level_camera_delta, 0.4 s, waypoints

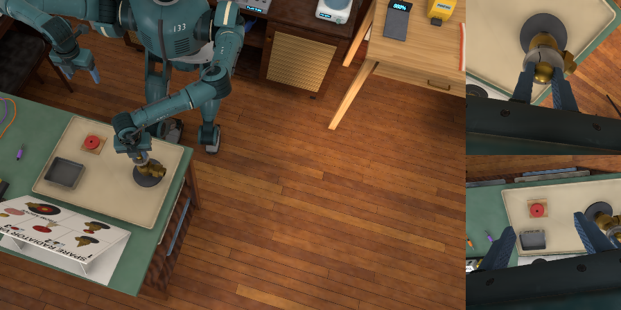R -452 982 702, 0 100 0, 99 0 -16, 80. L -285 1144 500, 0 100 -1, 99 0 11, 24. Base. Camera 2121, 3 91 40, 100 -3 0

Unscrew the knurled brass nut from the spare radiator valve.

R500500500 L500501500501394502490 B500500500
